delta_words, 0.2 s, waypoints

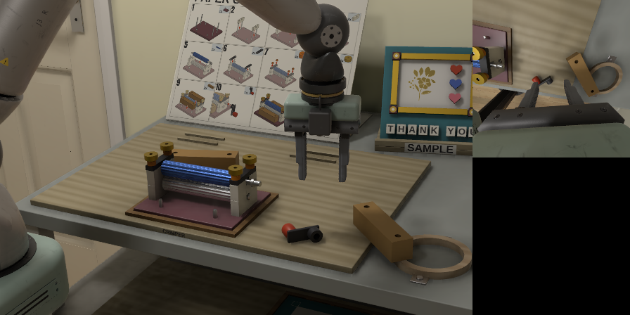R 110 493 1125, -1 100 0, 98 1 -21, 51. Camera 611, -2 38 92, 100 5 0

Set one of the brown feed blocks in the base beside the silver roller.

R right 49 down 15 near 20 ccw 16
